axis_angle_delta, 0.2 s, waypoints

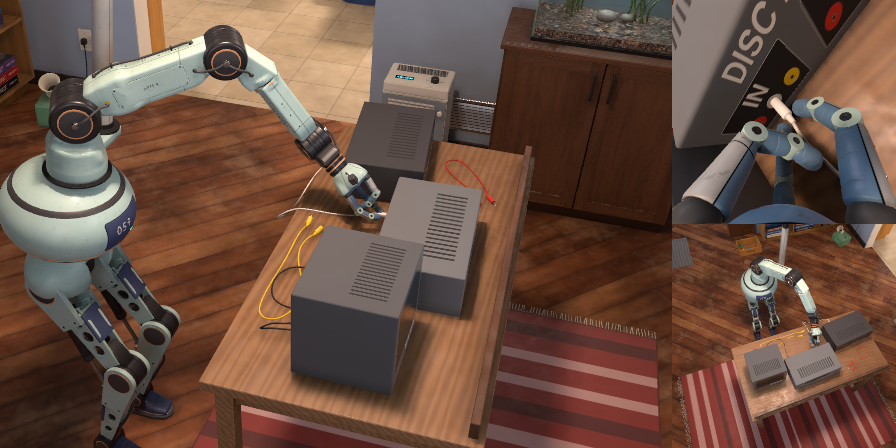R 667 260 50, 78 -11 -61, -62 -13 -77, 28, tips 0 28 102, 17 9 146, -17 10 147. Base. Camera 1053 -1515 1307, -22 78 -58, 95 30 3

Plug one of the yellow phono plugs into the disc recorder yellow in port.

position: -0.1 0.0 0.2; gripper: 2.8; thumb: 0.0 0.0 0.0; index: 0.0 0.0 0.0; middle: 0.0 0.0 0.0
base: 0.0 0.0 0.0
